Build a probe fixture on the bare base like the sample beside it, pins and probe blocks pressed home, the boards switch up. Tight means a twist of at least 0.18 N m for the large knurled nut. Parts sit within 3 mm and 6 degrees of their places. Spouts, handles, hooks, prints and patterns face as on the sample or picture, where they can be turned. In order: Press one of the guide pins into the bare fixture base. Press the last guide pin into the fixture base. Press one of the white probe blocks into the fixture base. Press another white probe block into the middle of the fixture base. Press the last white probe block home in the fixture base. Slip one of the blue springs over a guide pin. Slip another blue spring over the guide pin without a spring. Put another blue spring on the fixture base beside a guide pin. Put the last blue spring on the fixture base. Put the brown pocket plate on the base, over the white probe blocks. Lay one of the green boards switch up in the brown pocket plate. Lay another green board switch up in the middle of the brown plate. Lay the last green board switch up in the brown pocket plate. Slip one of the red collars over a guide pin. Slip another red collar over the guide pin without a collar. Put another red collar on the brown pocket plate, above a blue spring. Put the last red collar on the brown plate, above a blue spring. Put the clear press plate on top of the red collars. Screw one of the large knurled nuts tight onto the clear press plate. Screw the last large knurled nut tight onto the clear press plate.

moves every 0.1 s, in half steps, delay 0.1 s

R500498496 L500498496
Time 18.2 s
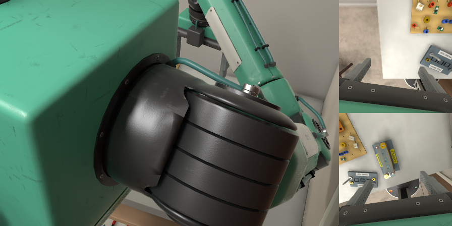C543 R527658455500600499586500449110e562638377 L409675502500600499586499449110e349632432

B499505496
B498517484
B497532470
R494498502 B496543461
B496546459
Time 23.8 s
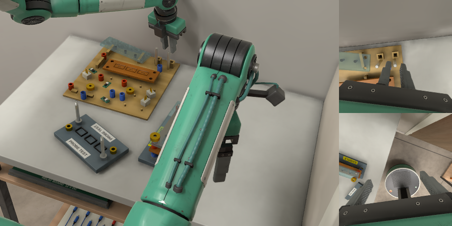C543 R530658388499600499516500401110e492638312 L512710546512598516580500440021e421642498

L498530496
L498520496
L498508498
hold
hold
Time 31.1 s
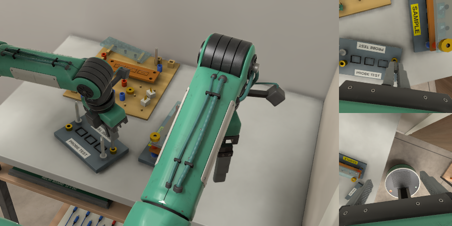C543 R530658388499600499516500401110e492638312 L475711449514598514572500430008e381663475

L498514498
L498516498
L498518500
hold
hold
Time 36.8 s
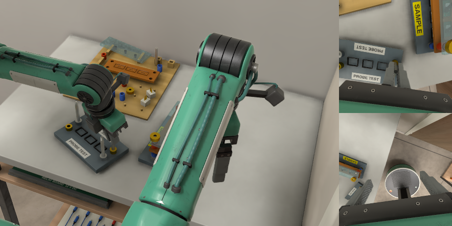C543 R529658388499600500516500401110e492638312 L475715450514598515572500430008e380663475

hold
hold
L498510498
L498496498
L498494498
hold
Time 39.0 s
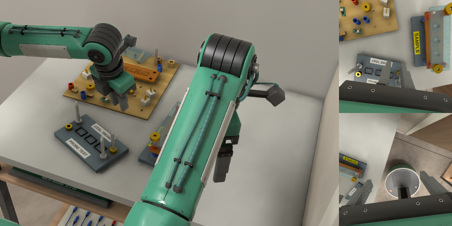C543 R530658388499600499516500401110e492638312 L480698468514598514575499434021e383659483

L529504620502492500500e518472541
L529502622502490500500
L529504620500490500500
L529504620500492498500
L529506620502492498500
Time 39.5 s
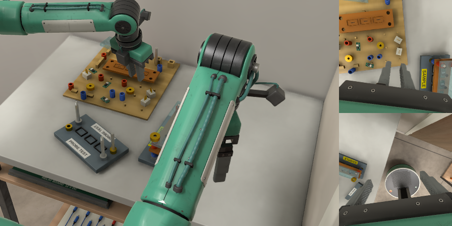C543 R530658388499600499516500401110e492638312 L489700501512598515580499440021e388652493

L527504621502492500500
L529504620502490500500
L529504620502490500500
L527506617500490498500
L524508607500492498500
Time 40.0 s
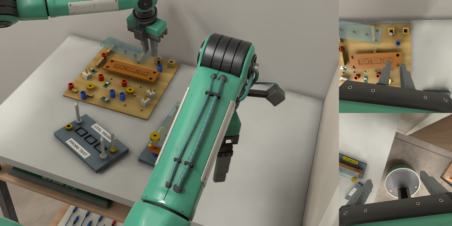C543 R530658389499600499516500401110e492638312 L497702535511598516585500447021e400646499

L519514577502494500500
L511516545
L503510518
L500502504
hold
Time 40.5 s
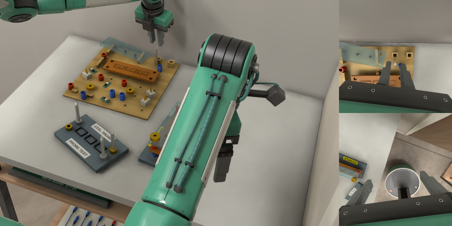C543 R530658389499600499516500401110e492638312 L501706550510598517587499450021e411643501

hold
hold
hold
L498496496
hold
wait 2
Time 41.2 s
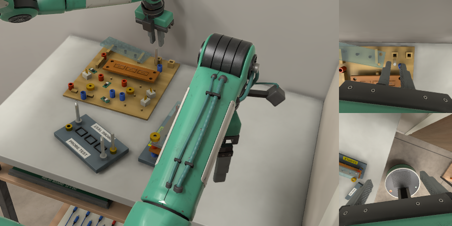C543 R530658388499600499516500401110e492638312 L502706550510598517587499450021e412643501

L500512498
L500528498
L498538496
L498538498
L498530498
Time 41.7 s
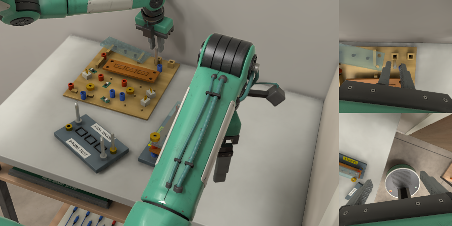C543 R530658389499600499516500401110e492638312 L502713550510598517587499450021e413644499

L498520498
L498510496
hold
hold
L498496498500498500479
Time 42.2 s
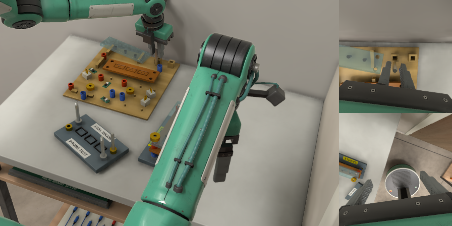C543 R530658389499600499516500401110e492638312 L502717550510598517587499450021e415645497

hold
L498496498
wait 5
L496496498
hold
L498496498
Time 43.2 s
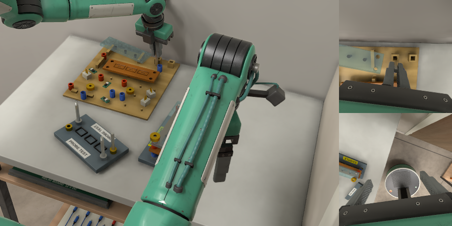C543 R530658389499600499516500401110e492638312 L502717550510598517587499451008e415645498

hold
hold
L498472498
L494448492
L476436467
L456440439
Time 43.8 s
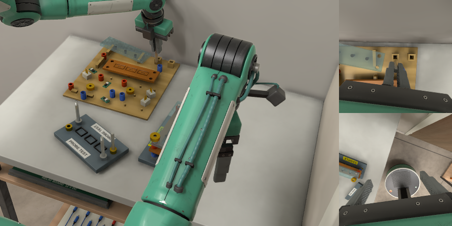C543 R530658389499600499516500401110e492638312 L502713550510598517587499451008e413644499

L437452414e408504507
L428464398
L423470392
L423472392
L421472393
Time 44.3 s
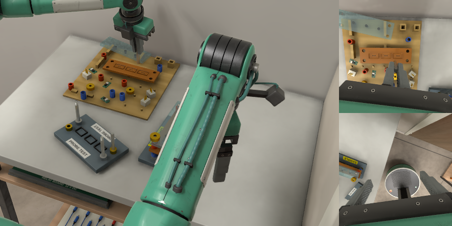C543 R529658388499600499516500401110e492638312 L485700528511598517587499451008e388645500

L421474391
L421474391
L421472393
L421472391
L423474392500500502500
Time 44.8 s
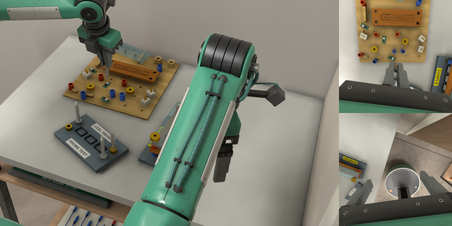C543 R530658388499600499516500401110e492638312 L464693500510598517587499451008e366645494

L423478392
L426486396
L437514414
L454544439e460500466
L476570467e476504475
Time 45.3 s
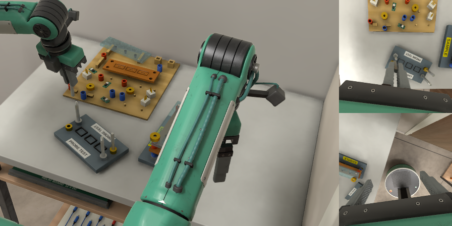C543 R529658388499600499516500401110e492638312 L445690474510598518587500451008e349646484

L491580488
L498570496
L500550496
L498526498
hold
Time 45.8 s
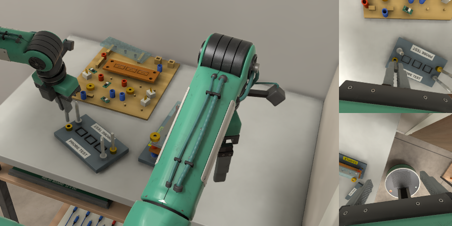C543 R530658389499600499516499401110e492638312 L442708470509598517587500451008e346648478

hold
hold
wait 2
L500506498
L500512498
L500514498500500498500
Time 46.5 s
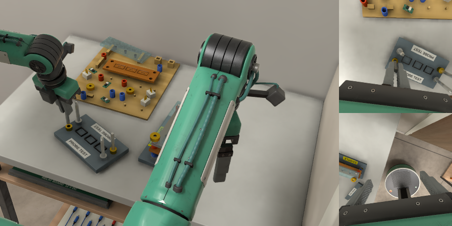C543 R530658388499600499516500401110e492638312 L442710470509598517587500451008e346648478

L498514498
L498516498
L498516498
hold
hold
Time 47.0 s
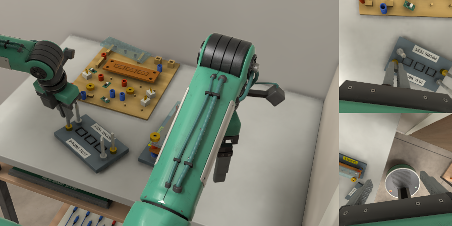C543 R529658388499600499516500401110e492638312 L442714470510598517587499451008e345649476

hold
L500510498
L498516498
L498520498
L498526498
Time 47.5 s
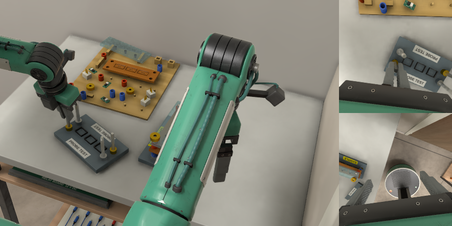C543 R529658388499600499516500401110e492638312 L442715470510598517587500451008e346649476

hold
hold
L498528500
hold
L498526498
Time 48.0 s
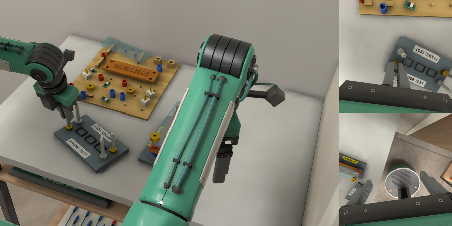C543 R529658388499600500516500401110e492638312 L442715470510598518587500451008e346649476

L498518498
L498510498
L498500498
L498494498
L498492498
hold
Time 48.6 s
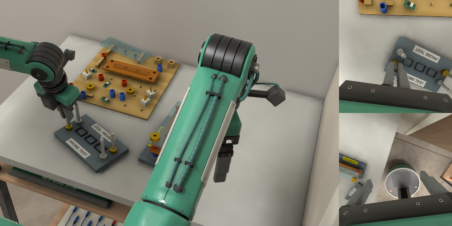C543 R530658389499600499516499401110e492638312 L442715470510598517587500451008e345649476

hold
hold
L498494498500500500510
L498494498500500500508
hold
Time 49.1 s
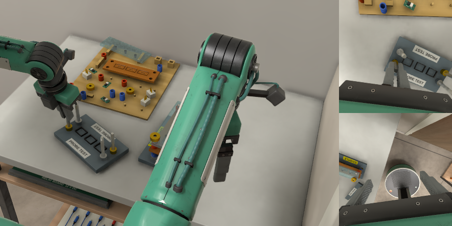C543 R530658389499600499516500401110e492638312 L442714470510598517587499451012e345649476

L498498496
hold
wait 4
L500500498
hold
hold
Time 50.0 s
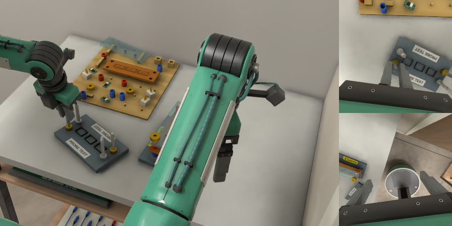C543 R530658388499600499516500401110e492638312 L442714470510598517587499451016e345649476

L498500498
hold
L498494498
L498474498e503492514
L502452500500502500515
L517434509498502500500
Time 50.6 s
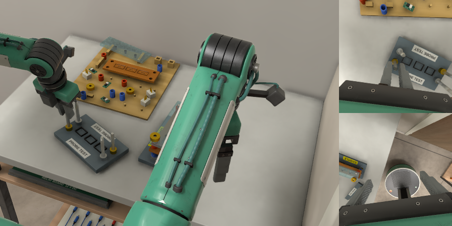C543 R530658388499600499516500401110e492638312 L442712470510598517587499451016e345648477

L537430520496502502500
L567462540494506504500
L591504555490508507500
L604526562490508507500
L604530562490508507500
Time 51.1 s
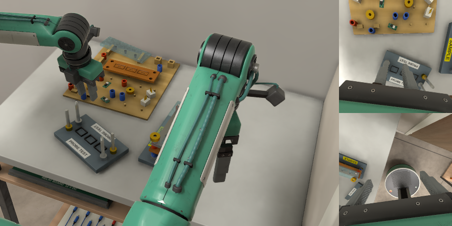C543 R530658388499600499516499401110e492638312 L459703480507599511585500447031e360650485

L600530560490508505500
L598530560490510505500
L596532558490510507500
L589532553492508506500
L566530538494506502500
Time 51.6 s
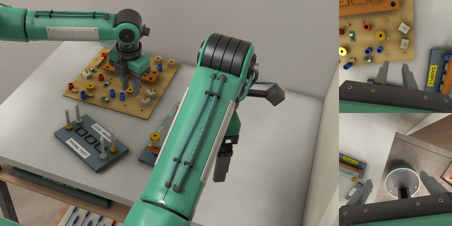C543 R529658388499600499516500401110e492638312 L484711495502600502580500440031e389654490

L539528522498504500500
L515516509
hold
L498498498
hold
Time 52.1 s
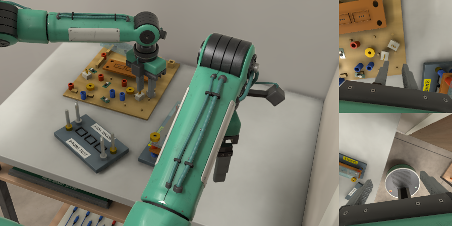C543 R529658388499600499516500401110e492638312 L494717501500600499578499438031e402654490

L498500500500500500496
L485500515
L474502530500502500500
L474520530
L481538517
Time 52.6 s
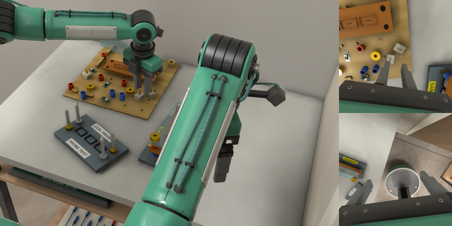C543 R530658388499600499516500401110e492638312 L491718506500600499578499437027e399653491

L490538505
L498526498502502500500
L500514498
hold
hold
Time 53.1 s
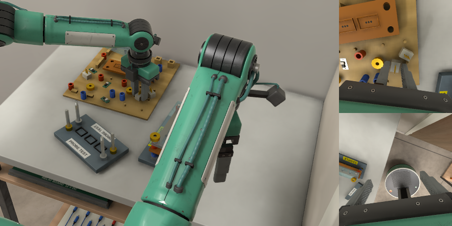C543 R530658388499600499516500401110e492638312 L490726507500600499577500437027e399654490

L498496498500500500473
hold
hold
hold
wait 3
L496474496500504500500
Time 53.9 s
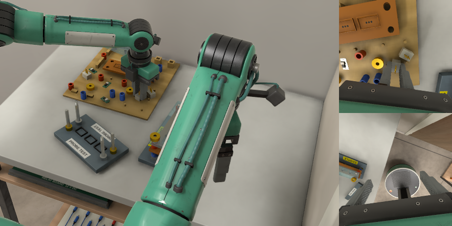C543 R530658389499600499516500401110e492638312 L490726507500600499577500437018e399654490

L491456490500510500500
L479460477500524498500
L466478464500540500500
L457488454500554500500
L451490447500562500500
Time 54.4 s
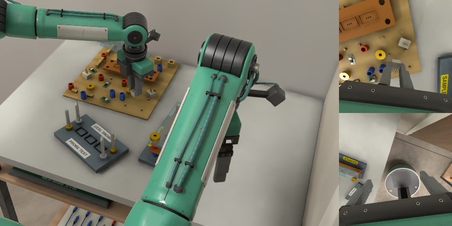C543 R530658389499600499516500401110e492638312 L486719503500600499565499424018e393651493

L446492441500564500500
L442492439500566500500
L442492439500566500500
L442492439500568502500
L444492439500568500500
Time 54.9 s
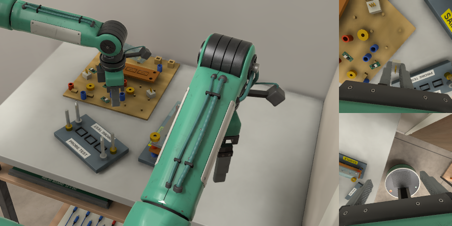C543 R530658388499600499516500401110e492638312 L471717488500600500511500401018e380644500

L444494439498566500500
L444494441498566500500
L449494447500564500500
L455496453500558500500
L461502458500548502500
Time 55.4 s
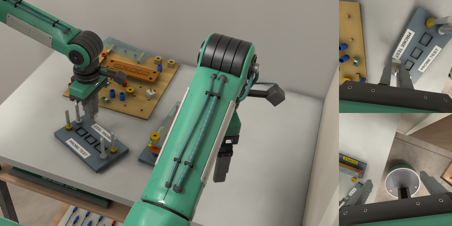C543 R530658388499600499516500401110e492638312 L456716473500600499450499413018e373634507

L474516471500530502500
L487526485500514500500
L494520492
hold
L498498498500500500500
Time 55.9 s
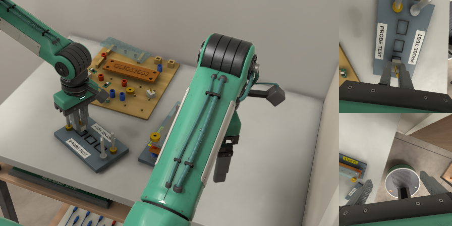C543 R530658389499600499516500401110e492638312 L451720467499600499430499428018e373633507

hold
L500500498
L500506498
L500512498
L500514500
L498512498
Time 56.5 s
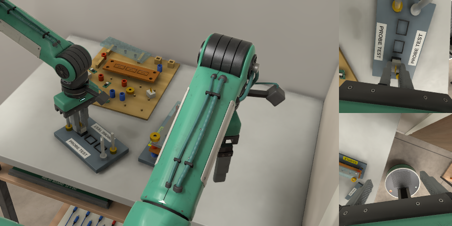C543 R530658389499600499516500401110e492638312 L451721467499600499430499428018e373634507

L498506498
L498502498
hold
hold
L500506498
L500514498
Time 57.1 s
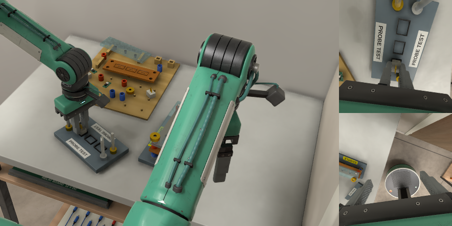C543 R530658388499600499516500401110e492638312 L451723467499600499430499429018e373635506

L500520498
L498526498
L498528500
hold
hold
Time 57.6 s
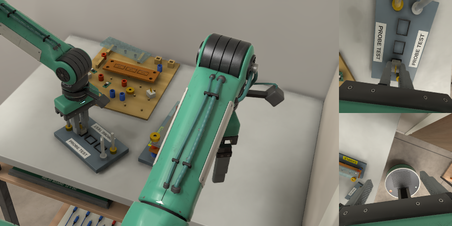C543 R529658388499600500516500401110e492638312 L451723467499600499430499429018e373635506

hold
L498518498
L498510498
L498502498
L500496498
L500494498
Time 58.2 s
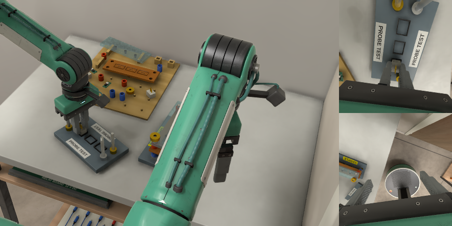C543 R530658389499600499516499401110e492638312 L451723467499600499430499429018e373635506

hold
hold
hold
L500494498500500500510
L500494498500500500507
L498494498
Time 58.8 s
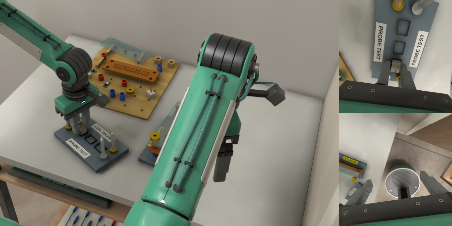C543 R530658389499600499516500401110e492638312 L451723467499600499430499428027e373635506

hold
hold
hold
L498480498
L498456498500500500476
L494432500
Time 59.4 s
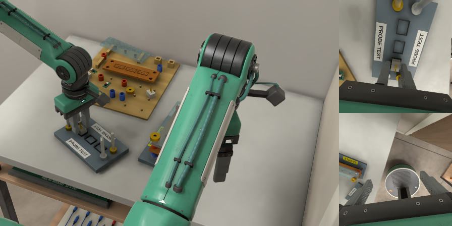C543 R530658389499600499516500401110e492638312 L451722467499600499430499428025e373634507

L486416501
L470406506502500498500
L459410510
L462458508
L474512506
